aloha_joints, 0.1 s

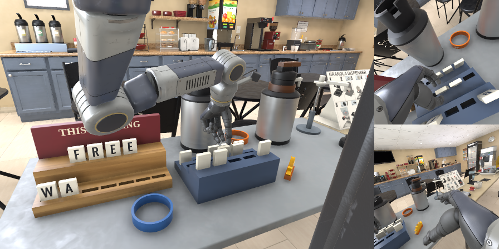R joints 29 -22 46 125 87 -87 -17, 298 -305 1049, 53 62 -58, 85 -45 28, 96, tips 15 -12 123, 21 106 124, 4 106 125, -13 107 122, -28 104 102. L joints 32 38 -78 91 19 -88 84, 473 80 875, -18 -28 -94, -81 -51 30, 30, tips 15 -24 125, 24 -69 125, 7 -69 126, -10 -40 66, -22 -39 59. Torso joints 666. Base. Camera -141 107 1173, 91 14 -39, 16 -99 2
[0.559, 0.656, -1.359, 1.582, 0.326, -1.535, 1.458, 0.31, 0.015, -0.024, 0.125, 0.024, -0.069, 0.125, 0.007, -0.069, 0.126, -0.010, -0.040, 0.066, -0.022, -0.039, 0.059, 0.504, -0.382, 0.799, 2.178, 1.523, -1.519, -0.290, 1.00, 0.015, -0.012, 0.123, 0.021, 0.106, 0.124, 0.004, 0.106, 0.125, -0.013, 0.107, 0.122, -0.028, 0.104, 0.102, 0.666, 0.000, 0.000, 0.000]

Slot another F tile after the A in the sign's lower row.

[0.562, 0.649, -1.364, 1.574, 0.320, -1.522, 1.455, 0.30, 0.015, -0.027, 0.125, 0.024, -0.067, 0.125, 0.007, -0.067, 0.126, -0.010, -0.040, 0.066, -0.021, -0.039, 0.059, 0.504, -0.382, 0.798, 2.178, 1.523, -1.519, -0.289, 1.00, 0.015, -0.012, 0.123, 0.021, 0.106, 0.124, 0.004, 0.106, 0.125, -0.013, 0.107, 0.122, -0.028, 0.104, 0.102, 0.666, 0.000, 0.000, 0.000]
